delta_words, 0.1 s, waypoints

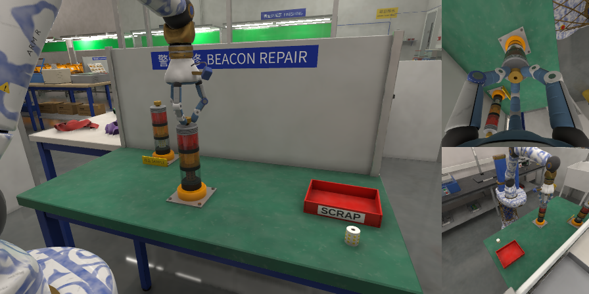R -96 157 687, 0 100 -1, -96 0 -26, 21, tips 0 -18 146, 16 10 145, -16 9 146. Base. Camera 389, -1 33 94, 100 3 0

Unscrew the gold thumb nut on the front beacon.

R right 0 ccw 39 tipleft 1 close 15t500513494i487490492m516492492 B501500500
